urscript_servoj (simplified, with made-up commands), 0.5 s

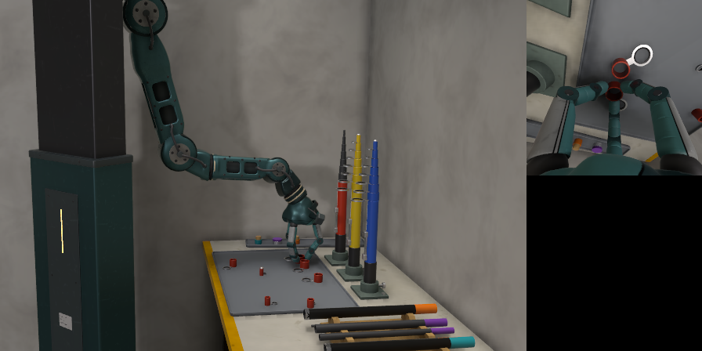R joints 37 7 78 -14 -47 -158, 390 -260 27, 0 0 -100, -60 80 0, 23, tips 0 -19 152, 17 10 152, -18 10 152. Torso joints 734. Base. Camera -1062 -1232 548, 79 59 -17, 61 -80 1
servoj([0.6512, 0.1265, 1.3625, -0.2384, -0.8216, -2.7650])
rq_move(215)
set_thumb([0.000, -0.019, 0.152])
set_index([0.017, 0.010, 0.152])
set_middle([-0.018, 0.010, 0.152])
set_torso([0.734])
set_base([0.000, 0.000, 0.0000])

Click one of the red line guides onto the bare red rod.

servoj([0.7483, 0.0668, 1.6731, -0.1689, -1.0517, -2.4485])
rq_move(242)
set_thumb([0.000, -0.012, 0.149])
set_index([0.007, 0.003, 0.147])
set_middle([-0.008, 0.005, 0.147])
set_base([0.000, 0.000, 0.0003])
